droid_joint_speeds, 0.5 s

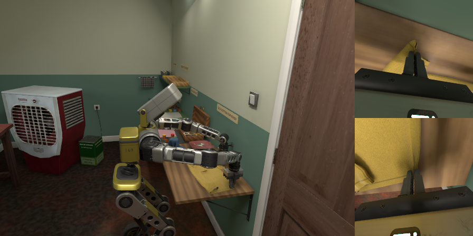R joints 92 30 -111 71 -81 71 -59, 543 -196 764, 1 0 -100, 99 14 1, 5. L joints 86 4 -102 43 -87 75 -135, 596 63 765, 9 0 -100, 9 -100 1, 4. Torso joints 301. Base. Camera -30 -1246 1570, 19 93 -31, 98 -19 3

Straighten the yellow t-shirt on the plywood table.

[0.01, 0.02, -0.01, 0.05, -0.01, 0.00, 0.03, 0.96, 0.00, 0.00, 0.00, -0.01, 0.00, 0.00, -0.01, 0.97, 0.000, 0.000, 0.000, 0.000]
